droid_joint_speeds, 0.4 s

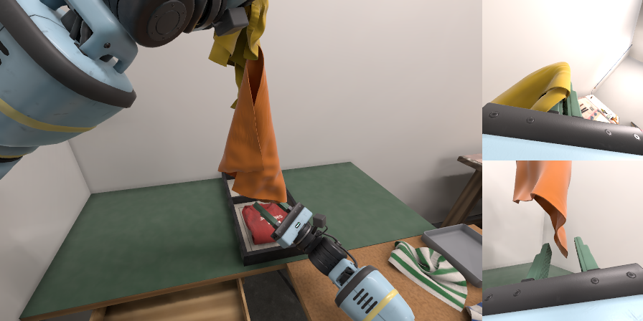R joints 35 27 -23 87 -15 30 34, 593 -176 1033, 67 61 41, 54 -79 29, 40. L joints 113 6 -56 87 37 -47 66, 551 -133 1484, 69 -72 9, -70 -62 35, 4. Torso joints 483. Base. Head -12 30. Camera 146 -19 1430, 85 -18 -50, -21 -98 0

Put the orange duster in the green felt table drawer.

[0.00, 0.00, 0.00, 0.00, 0.00, 0.00, 0.00, 1.00, 0.00, 0.00, 0.00, 0.00, 0.00, 0.00, 0.00, 1.00, 0.000, 0.000, 0.000, 0.000, 0.00, 0.00]
